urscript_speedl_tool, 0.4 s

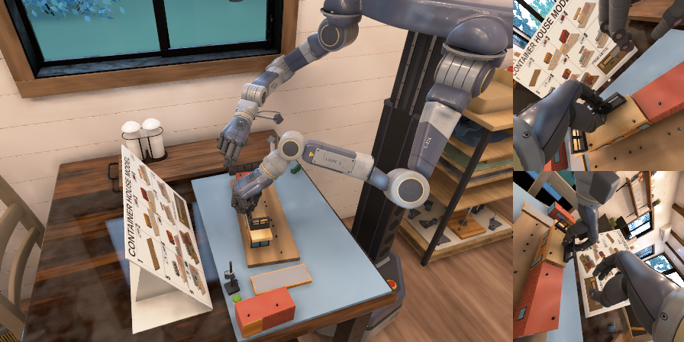R -74 611 841, -34 90 -28, -14 -34 -93, 25, tips 15 27 124, 24 67 125, 6 66 125, -10 40 66, -21 39 60. L -21 673 709, -1 100 -5, 98 2 18, 8, tips 14 -34 124, 24 -56 126, 6 -56 125, -10 -43 56, -22 -42 51. Base. Camera 787, 1 61 80, 100 -1 0

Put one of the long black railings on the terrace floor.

speedl(in_tool([0.000, 0.000, 0.000, 0.00, 0.00, 0.00]), a=5) # right
rq_move(189) # right
set_thumb([0.000, 0.000, 0.000]) # right
set_index([0.000, 0.000, 0.000]) # right
set_middle([0.000, 0.000, 0.000]) # right
set_ring([0.000, 0.000, 0.000]) # right
set_little([0.000, 0.000, 0.000]) # right
speedl(in_tool([0.000, 0.000, -0.001, 0.00, 0.00, 0.00]), a=5) # left
rq_move(236) # left
set_thumb([-0.004, 0.031, 0.008]) # left
set_index([0.003, -0.010, 0.005]) # left
set_middle([0.001, -0.015, 0.007]) # left
set_ring([0.000, 0.000, 0.000]) # left
set_little([0.000, 0.000, 0.000]) # left
set_base([0.000, 0.000, 0.000])
